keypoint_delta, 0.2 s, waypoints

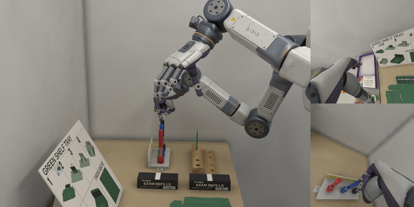R 26 536 1676, -7 100 4, -91 -8 41, 0, tips 21 44 81, 18 48 125, 6 43 74, -10 40 66, -22 39 60. L 59 267 1032, 0 100 0, 92 0 40, 96, tips 15 12 123, 21 -106 124, 4 -106 125, -13 -107 122, -28 -104 102. Base. Camera 718, 0 27 96, 100 0 0

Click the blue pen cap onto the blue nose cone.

R513509495475498512475493512t500500500i500500500m500500500r500500500l500500500 L500500500 B500500500
